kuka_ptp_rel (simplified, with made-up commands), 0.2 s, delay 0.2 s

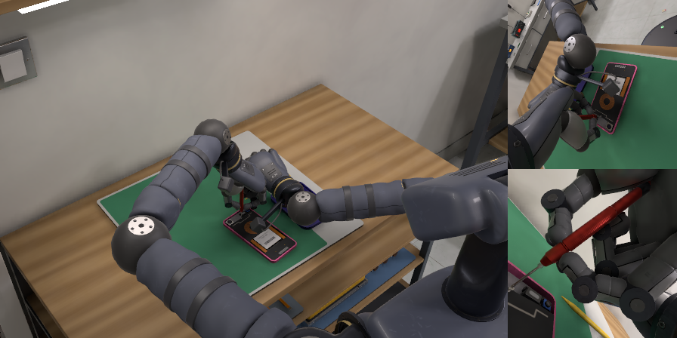R joints 70 13 -92 79 -19 -60 83, 718 37 835, 77 -5 -64, 62 31 72, 0, tips 35 65 102, 21 42 64, 5 40 64, -10 38 59, -22 38 55. L joints 93 30 -95 74 112 -70 -63, 596 109 843, 14 19 -97, 19 96 22, 0, tips 18 -36 106, 18 -57 108, 6 -45 63, -10 -43 56, -22 -42 51. Torso joints 559. Base. Camera -283 470 1796, 69 -31 -66, -39 -92 2

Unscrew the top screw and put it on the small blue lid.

; hold
